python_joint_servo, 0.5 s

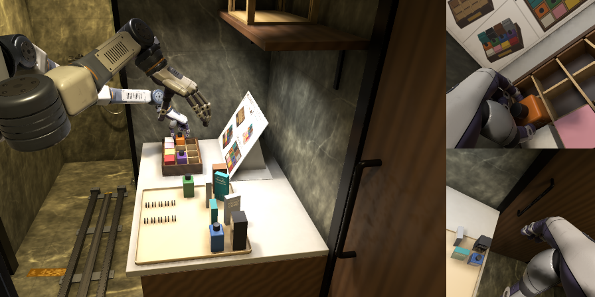R joints 92 4 -79 84 -126 93 -104, 587 90 447, 0 0 -100, 100 0 0, 96, tips 15 -12 123, 21 106 124, 4 106 125, -13 107 122, -28 104 102. L joints 7 52 13 46 70 -46 -37, 438 722 84, -2 0 -100, -97 -25 2, 24, tips 15 -20 124, 15 -73 126, 7 -45 62, -10 -43 56, -22 -41 51. Torso joints 907. Base. Camera 743 -685 772, -6 88 -47, 100 8 1
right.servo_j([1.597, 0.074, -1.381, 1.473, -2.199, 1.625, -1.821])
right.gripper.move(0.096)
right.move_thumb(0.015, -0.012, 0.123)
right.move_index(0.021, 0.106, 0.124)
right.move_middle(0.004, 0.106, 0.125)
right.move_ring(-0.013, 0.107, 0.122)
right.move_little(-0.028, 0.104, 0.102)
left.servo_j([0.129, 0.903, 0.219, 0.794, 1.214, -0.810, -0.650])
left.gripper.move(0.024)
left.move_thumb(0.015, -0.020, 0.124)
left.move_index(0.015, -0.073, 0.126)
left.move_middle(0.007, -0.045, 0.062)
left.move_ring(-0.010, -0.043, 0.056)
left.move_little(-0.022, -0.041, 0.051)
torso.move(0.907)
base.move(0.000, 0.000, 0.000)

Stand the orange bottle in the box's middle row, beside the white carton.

left.servo_j([0.129, 0.901, 0.219, 0.794, 1.215, -0.809, -0.652])
left.gripper.move(0.035)
left.move_thumb(0.015, -0.012, 0.124)
left.move_index(0.015, -0.079, 0.126)
left.move_middle(0.007, -0.045, 0.070)
left.move_ring(-0.010, -0.041, 0.063)
left.move_little(-0.021, -0.039, 0.057)
